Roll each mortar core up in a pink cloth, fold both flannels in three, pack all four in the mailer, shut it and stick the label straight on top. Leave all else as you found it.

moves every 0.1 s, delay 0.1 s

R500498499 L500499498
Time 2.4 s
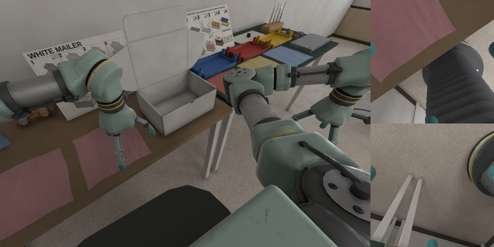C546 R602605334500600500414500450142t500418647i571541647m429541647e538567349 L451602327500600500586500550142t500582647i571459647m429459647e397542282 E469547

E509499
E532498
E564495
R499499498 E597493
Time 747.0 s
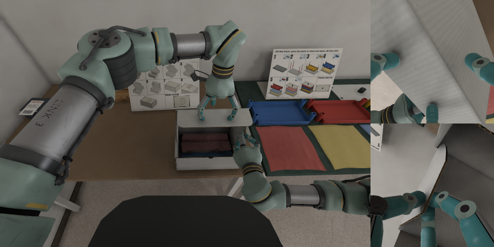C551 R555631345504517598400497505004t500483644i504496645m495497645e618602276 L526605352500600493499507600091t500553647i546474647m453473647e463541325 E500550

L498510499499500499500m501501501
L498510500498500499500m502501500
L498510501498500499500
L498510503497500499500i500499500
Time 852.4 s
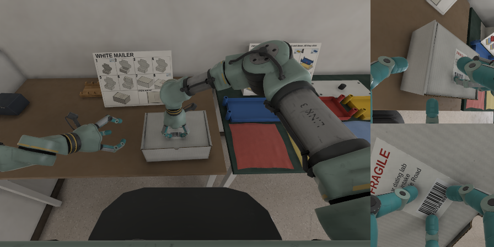C552 R489647352500600504505504400041t500471646i525514646m475514646e545551326 L435625337542561567532421552069t500543647i537479647m463479647e358563258 E500552

R502499492497500500500
R502499488497500500500m499502501
R502499485497500500500
R502499483497500500500i501500500m500499500
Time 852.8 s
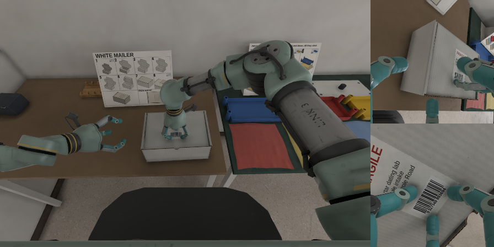C552 R490647349500600501505501400043t500471646i525515647m474516647e546551326 L435625337542561567532421552069t500543647i537479647m463479647e358563257 E500552

R502499483497500500500i500499499
R502500483m501499499
R501500486
R501500489
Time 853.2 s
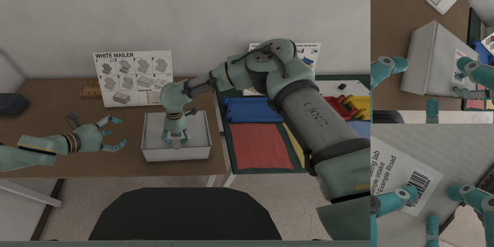C552 R490647344500600498505498400042t500471646i525515646m475515647e547550326 L435625337542561567532421552069t500543647i537479647m463479647e358563258 E500552

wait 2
R502500498
hold
R502497498
R502492499
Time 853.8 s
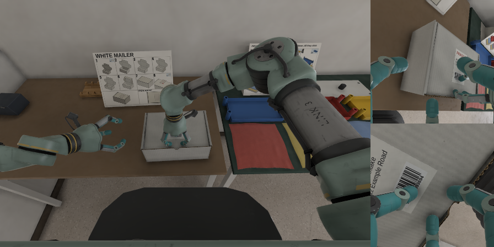C552 R490647342500600498505498400042t500471646i525514646m475515646e547550326 L435625337542561567532421552069t500543647i537479647m463479647e358563258 E500552

R502486499
R502482499
R502485499
R502491499501500500500
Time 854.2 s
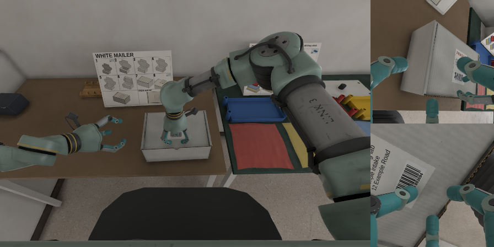C552 R490643342500600498505498400042t500471646i525514646m475515646e548547326 L435625337542561567532421552069t500543647i537479647m463479647e358563257 E500552

hold
hold
hold
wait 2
R505492499501500501500t500491500i508504500m492504500 L500497498t500508500i507496500m493496500
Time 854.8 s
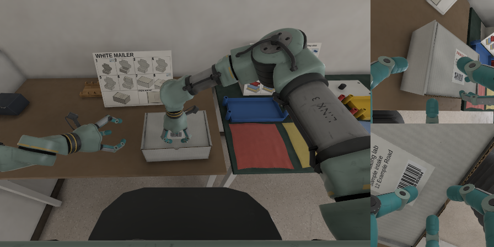C552 R490642342500600499505499400042t500471646i525514646m475515646e548546326 L435625337542561567532421552069t500543647i537479647m463479647e358563257 E500552

R510483499502500502500t500483500i515509500m485508500 L498495498t500516500i514492500m486492500
R518472500503500503500t500476500i521512500m479512500e521477499 L496492497t500523500i520488500m480488500
R525466500504500503500t500475500i523513500m477513500e529470497 L494491497t500525500i523487500m477487500
R532465499505500503500t500474500i524514500m476514500e536470495 L493490496t500523499i518489500m482489500
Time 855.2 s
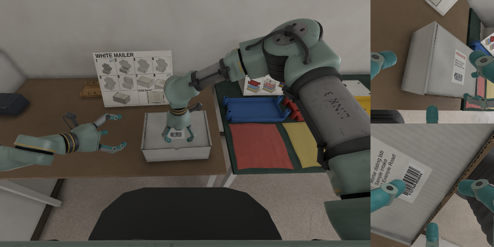C552 R494636342498600501505501400082t500450647i542524647m458524647e553542325 L434623336542561567532421552108t500563648i553469647m447469647e358562256 E500552

R537468498505500503500t500473500i523514500m479512500e540474493 L493490496t500512500i514492499m486492499
R541472497505500503500t500483500i518510499m482510499e545477490 L493490496t500506499
R543475498504500502500i510506499 L493490497t500504500
R545479497504500502500t500495499 L492490497t500503499
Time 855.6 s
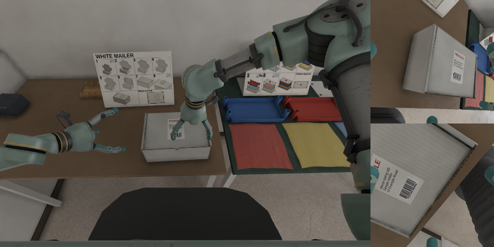C552 R507626342494600508505508400142t500421647i569540647m432539647e567531323 L431621336542561567532421552142t500581647i571459647m429459646e356560253 E500552

R546481497504500501500m499501500 L492490497t500500499
R547484496504501501500t500499499 L492490497t500499500
R547486496503501501500t500501500 L492490496
R548488496503500501500 L492490497
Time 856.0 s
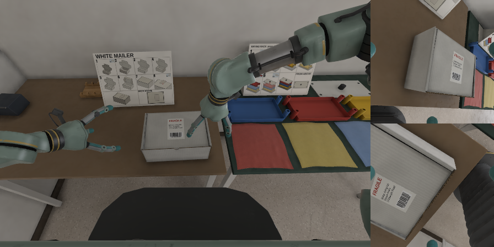C552 R522619341492599513504513401142t500418646i571541646m429541646e584526317 L427618335542561567532421552142t500582646i571459646m429459646e355558249 E500552

R548489495503500501500 L493490496
R548491495e547507475 L493490497
R547494495502500500500e546511474 L493490497
R541497496 L494491497
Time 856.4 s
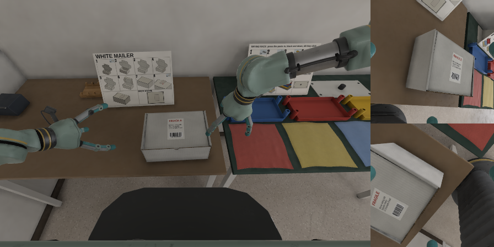C552 R539616341491598516504516401142t500418646i571541646m429541646e601526309 L424615334542561567532421552142t500582647i571459646m429459646e355556246 E500552

R532498496502500500500 L495493498
R518499497
R508499498 L499498499
hold
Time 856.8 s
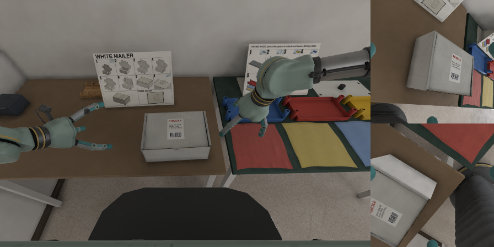C552 R550614338491598518504518402142t500418646i571541646m429541646e613527300 L423612332542561567532421552142t500582647i571459646m429459646e355553242 E500552

hold
hold
hold
hold
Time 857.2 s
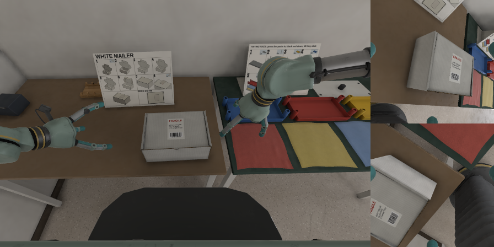C552 R549616340491598518504518402142t500418646i571541646m429541646e612529301 L422613334542561567532421552142t500582647i571459646m429459646e354554243 E500552

hold
hold
hold
hold
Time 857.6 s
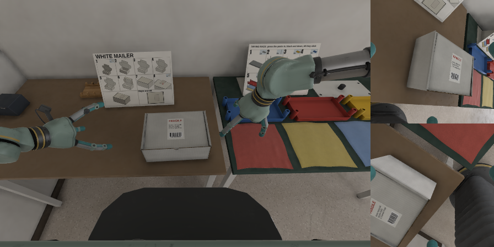C552 R550614338491598518504518402142t500418646i571541646m429541646e614527300 L423612332542561567532421552142t500582647i571459646m429459646e356553241 E500552

hold
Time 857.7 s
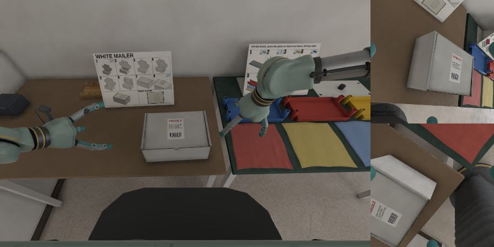C552 R549616340491598518504518402142t500418646i571541646m429541646e612529301 L422613334542561567532421552142t500582647i571459646m429459646e354554243 E500552

hold
hold
hold
hold
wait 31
done
